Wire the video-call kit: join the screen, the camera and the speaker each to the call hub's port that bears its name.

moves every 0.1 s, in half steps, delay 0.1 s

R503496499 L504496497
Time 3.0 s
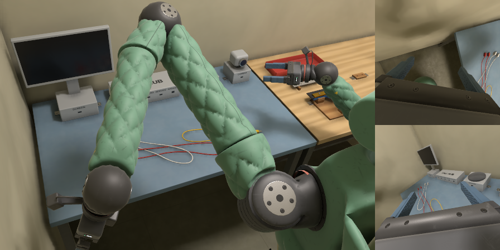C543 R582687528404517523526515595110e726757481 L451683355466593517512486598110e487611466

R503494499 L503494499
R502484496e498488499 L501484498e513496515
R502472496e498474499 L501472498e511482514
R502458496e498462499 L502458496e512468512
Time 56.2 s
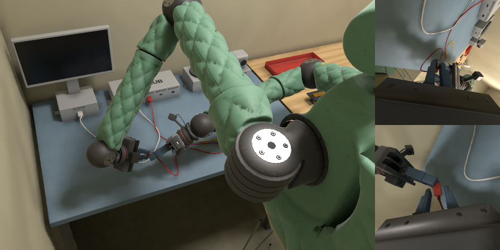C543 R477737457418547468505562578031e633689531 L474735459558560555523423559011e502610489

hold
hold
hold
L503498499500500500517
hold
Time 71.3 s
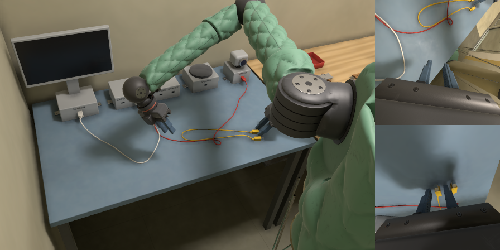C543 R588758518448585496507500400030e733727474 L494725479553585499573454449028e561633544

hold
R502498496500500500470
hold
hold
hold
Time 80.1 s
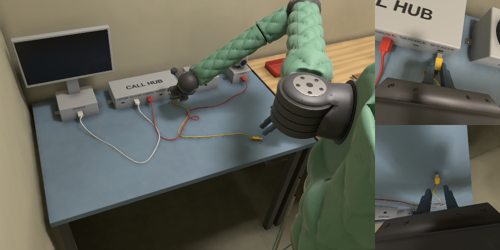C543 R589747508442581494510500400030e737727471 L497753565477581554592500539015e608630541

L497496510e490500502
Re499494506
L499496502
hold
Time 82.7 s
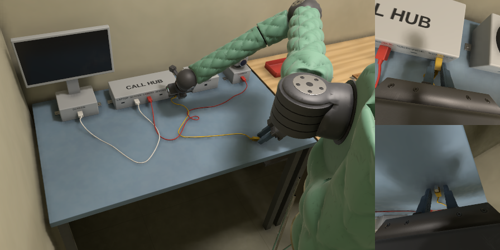C543 R587758507443582505491500400030e730743454 L495753569477581554592500539015e610634540

hold
hold
L501496498
hold
R498488499502498501500 L504480491
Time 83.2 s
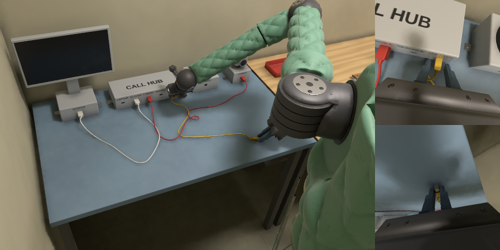C543 R587758507443582505491500400013e730743454 L496753569477581554592500539034e610634540

R492470498505496504500e497494507 L510450478e515470496
R482458500512492508500e494490513 L513434468500500500495e520458494
R473460500521488512500e494492513 L513444464e516466494
R462466501526484515500e492496512 L513458460499508497500e505476498
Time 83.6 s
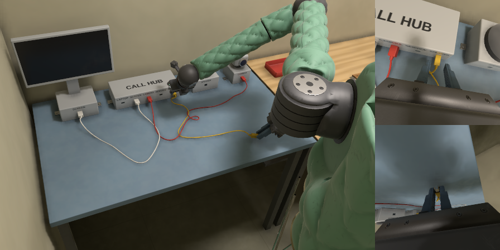C543 R584753507439579507496506400013e730742456 L497744564477581554592500539029e613628540

R453470502528482516500e486498511 L515468454496518494500e490484502
R443472504527482517500e481498513 L516472448493528492500e482488505
R438476504527482517500e476498513 L517476442493532492500e478494505
R437480501527484517500e472498513 L520478436494530490500e478500505
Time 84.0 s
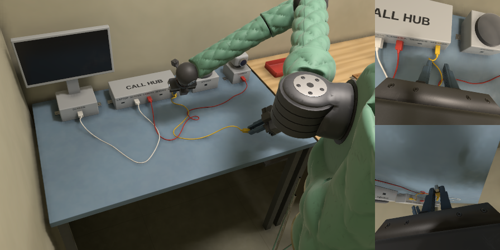C543 R574747508429570513507525403013e726741458 L500738555488583554597497526029e612624540

R433482501528482516500 L522480431494530490500e475506506
R428486501528482516500 L524482427494530490500e475510506
R428486501527482517500 L523484424494530490500e477512507
R428490501527482517500 L523488424492530489500e475518506
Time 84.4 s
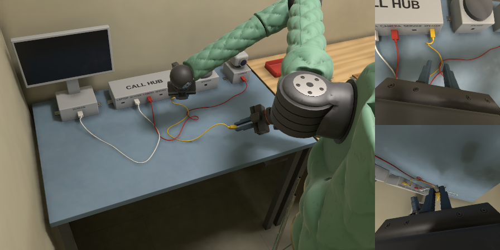C543 R559744509420558516515545412013e720741461 L505734540505586551600491505029e607623541

R428490501527484517500 L523488424492530489500e475518506
R428494498528484516500 L523492424492530489500
R429492499528482516500 L524492427494532490500
R438494499527482517500e469472541 L522496431494530490500
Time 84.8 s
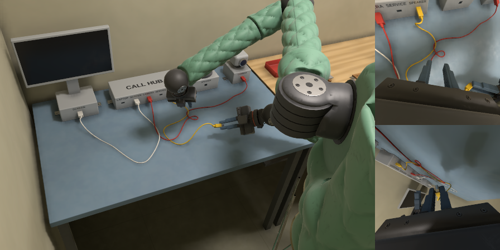C543 R543743509412545516519563425013e711740464 L509733525522588543597484484029e601627542

R441494498527482517500e473462551 L523498433494530490500
R445496498528482516500 L522502440494532490500
R451496496528482516500 L522504446492532489500
R461496497527482517500 L521506457492530489500
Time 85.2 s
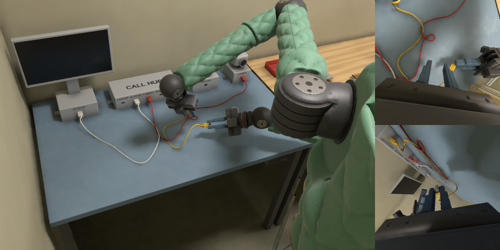C543 R530743510406531511519579442013e705735472 L514733512536587532590476463029e598634543

R471494495525482517500 L521510466494530490500
R479494497524484514500 L519512474495528493500
R489496495522486510500 L515510483495522493500
R498496495514490507500 L511506492496514494500
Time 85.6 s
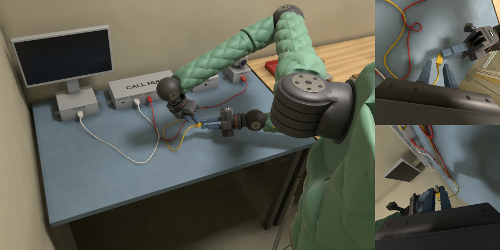C543 R524743510402519505516590460013e702721487 L517736506547586519579469447029e598642543

hold
L502498496500502500500
hold
hold
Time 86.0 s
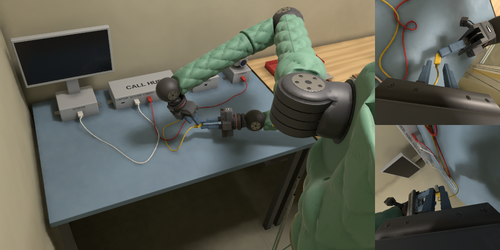C543 R524743510401517502515592464013e702710495 L518737505550585516576466444029e598644542

hold
hold
R498494495 L501498498
L501498498
hold
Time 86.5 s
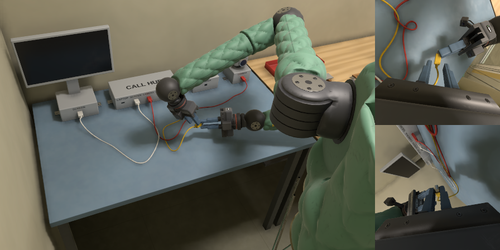C543 R524742510401517502515592464013e701710495 L518737505550585516576466444029e598644542

hold
L511512501
L519526502500502500500
L519528502e515512496
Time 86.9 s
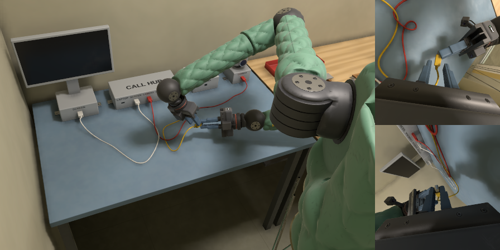C543 R524742509401517502515592464013e701711495 L519739506550585516576466444029e599645542

L515518501
L510510498500500500500
L504502497
hold
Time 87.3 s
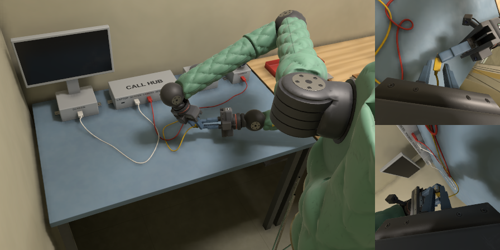C543 R524742509401517502515592464013e701710495 L522743506550585515575466443029e601646542

L499496497500500500471
hold
hold
hold
R500496496502500501517
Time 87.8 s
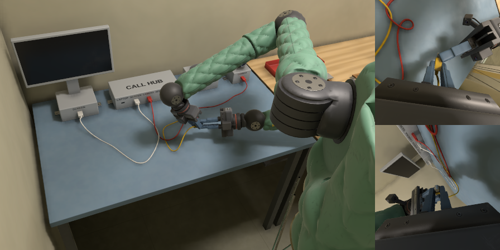C543 R524742509401517502515592464013e701710495 L522743506550585515575466443015e601647542

hold
hold
hold
R505494494
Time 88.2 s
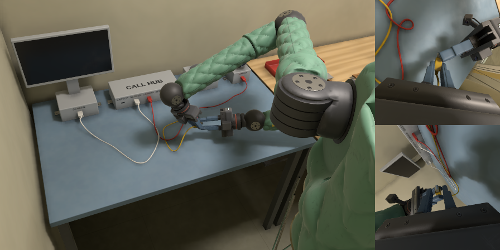C543 R524742510401517502515592465030e701711495 L522743506550585515575466443015e601647542

R529488485
R549482477500500500520 L503496499500498500500
R543484479 L504496502501492503500
R524486487499500502500 L504496511504482506500
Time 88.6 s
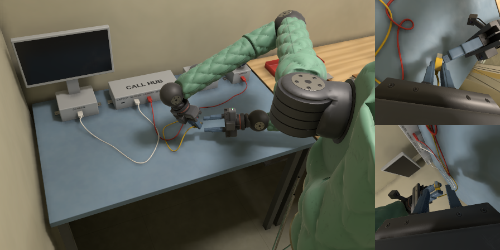C543 R529741508401517502515592465050e707714492 L522743506550585515575466444015e601646542

R515490492 L507498528506472510500
R514488494 L513500546508468511500
R518486495 L522500566510464511500
R520484496 L528500580510464511500e559446488
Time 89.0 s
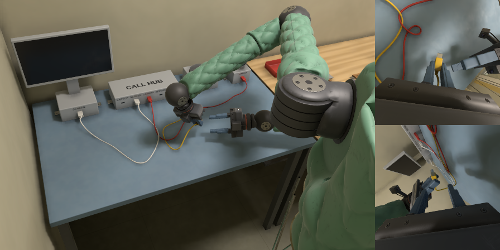C543 R533739507401516502515592464050e712715490 L523744512541587526586472457015e605641541

R521484499 L533500593507464512500e570444483
R518484500e513454533 L534500601507464512500e575450478
R517484502e510450536 L534504605510464511500e577458473
R516484503e511454532 L532506604510466511500e571468472
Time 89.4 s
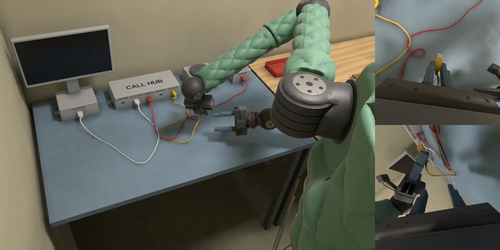C543 R538737507401516502514592464050e716713491 L529744532525588540596482480015e618630538

R514486502e509460527 L529506605508468511500e567476472
R516484503e512460526 L530508608507466512500e565480471
R515484505e511456528 L526510603507464512500e558488472
R515484505e510454529 L521514599509464513500e549498477
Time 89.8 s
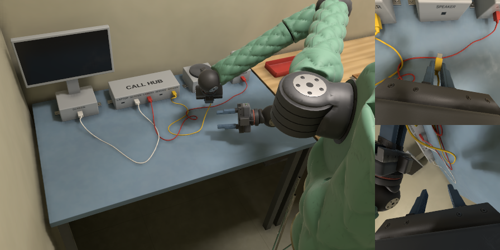C543 R541734509401516502514592464050e719709493 L536747554507587549599490503015e632623532

R513484504e508454528 L513516588509464513500e537508482
R513484504 L506520576510466511500e528514487
R512486503 L498518555508470511500e517520493
R508488502 L494514535505476509500e512526494
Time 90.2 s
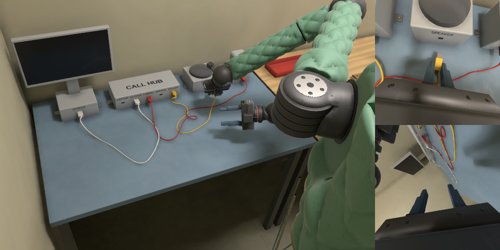C543 R544732511401516502514592464050e721706495 L539751574486583554596497528015e641622528

R505492498 L495508515502486505500e505518498
Le496510503
R500494496
hold
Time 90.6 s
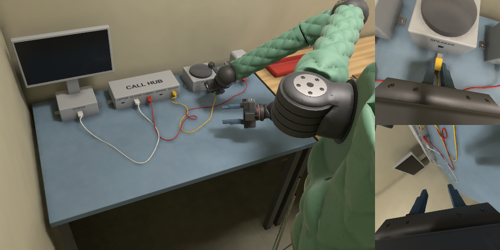C543 R545731512401516502514592464050e723704496 L538753579477581554592500539015e643625527

hold
L501496498
hold
L499494497
hold
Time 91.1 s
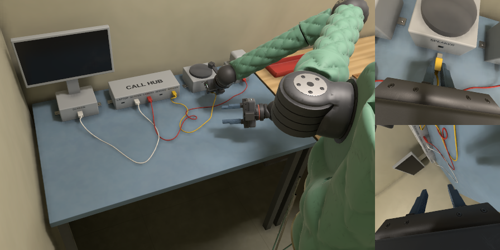C543 R545730512401516502514592464050e723703497 L538753579477581554592500539015e643625527

hold
hold
L497498507502500501500
L492498516
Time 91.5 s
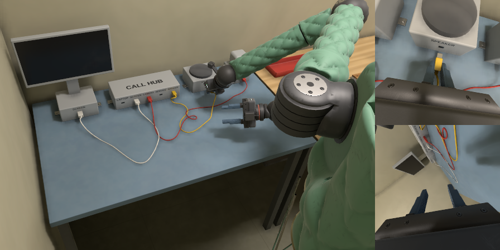C543 R545730512401516502514592464050e723703496 L537753579477581554592500539015e643625527

L491498518503500499500
L494496513
L495496511
L497494510
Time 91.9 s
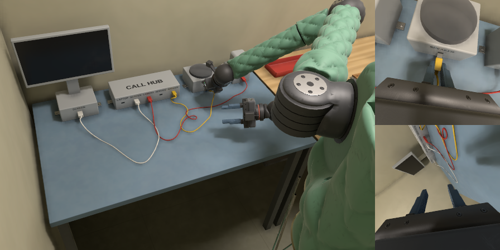C543 R545731512401516502515592464050e722703497 L536753582477581555592500539015e641626528

hold
hold
L499496502
Le488500506
hold
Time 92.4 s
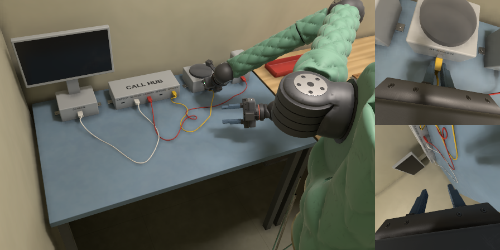C543 R545730512401516502514592464050e722703497 L535753583477581554592500539015e640625529

hold
L497496510
L495496515
L493496519
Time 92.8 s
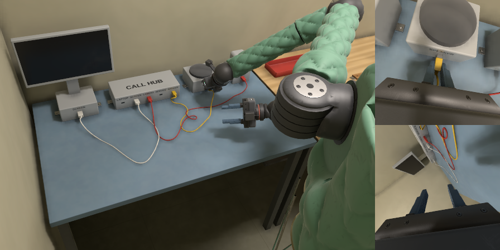C543 R545730512401516502514592464050e723704496 L535753584477581554592500539015e639625529

L492496521
L492496521
L495496511
L498496504
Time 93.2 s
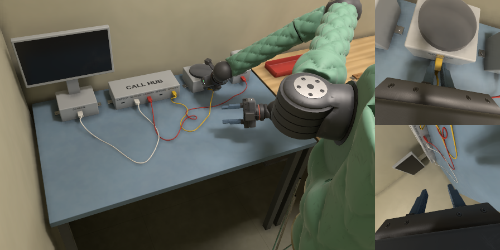C543 R545730512401516502514592464050e723704497 L534753585478581554592500539015e637624530

L502496496
hold
hold
hold
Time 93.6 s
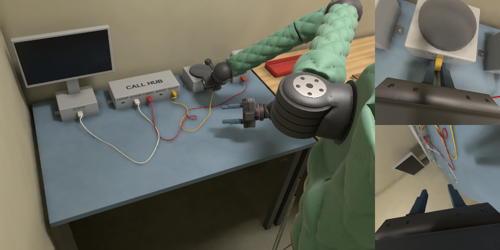C543 R545731512401516502515592464050e723704497 L534753585477581554592500539015e639625529

L502496496500500500519
hold
hold
hold
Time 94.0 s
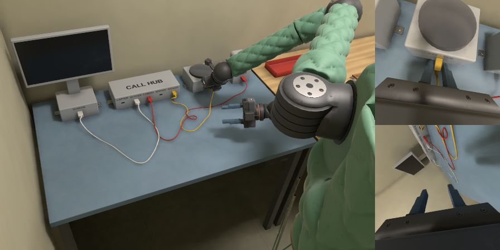C543 R545730512401516502514592464050e723705496 L535753585477581554592499539033e638625529

L504480491e497490501
L509452478e507462495
L512434470502500501536e514450489
L514440471
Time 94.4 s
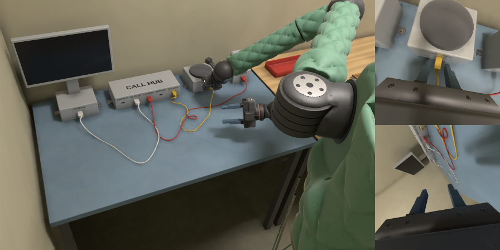C543 R545730512401516502514592464050e723704496 L535749583477581554592500539034e640621528

L515446469e516460485
L516440461e502432487
L520432454e496412485
L521428448e488400483
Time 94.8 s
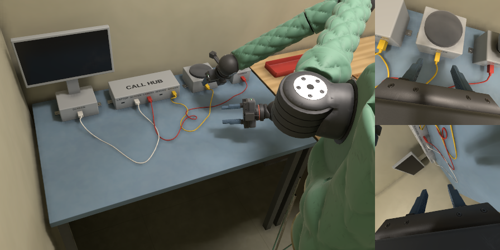C543 R545731512401516502514592464050e723704496 L538737577477580555592500539070e644610524

L522438450e481404484
L518448458e473414487
L513466473e475440492
L506484487
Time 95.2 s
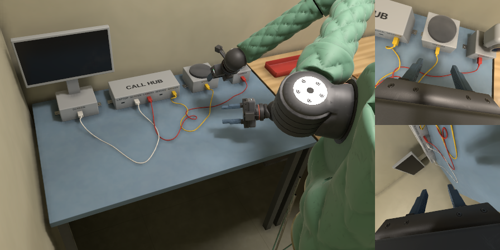C543 R545730512401516502514592465050e722703497 L542724567477580555592500539070e641590520

L502494496
hold
hold
hold
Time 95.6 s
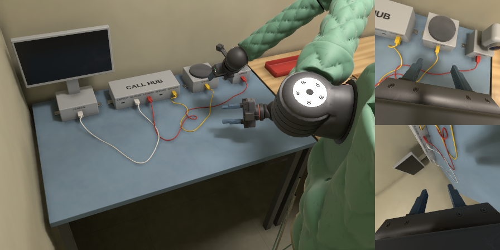C543 R545731512401516502514592464050e723703497 L543723566477580555592500539070e640586520

hold
L503496495
hold
hold
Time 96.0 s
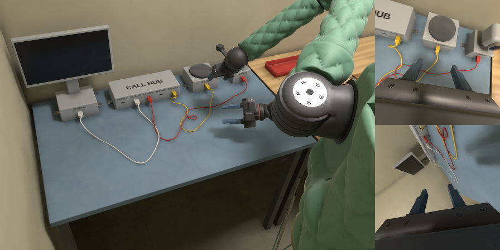C543 R545730512401516502514592464050e723704496 L543723566477580555592500539070e640586519

hold
hold
hold
hold
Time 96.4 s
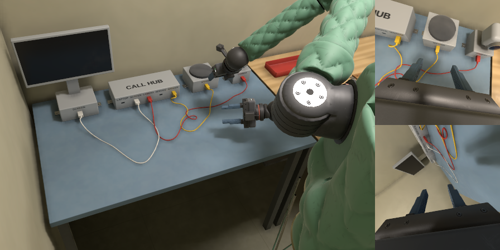C543 R545730512401516502514592464050e723704497 L543723566477580555592500539070e640586519

hold
hold
hold
hold
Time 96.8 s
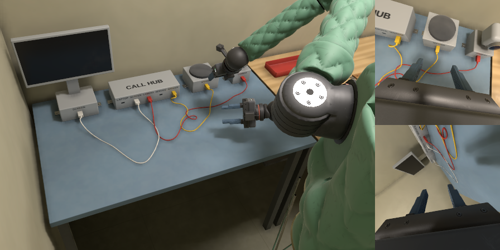C543 R545730512401516502514592464050e723704497 L543723566477580555592500539070e640586519

done
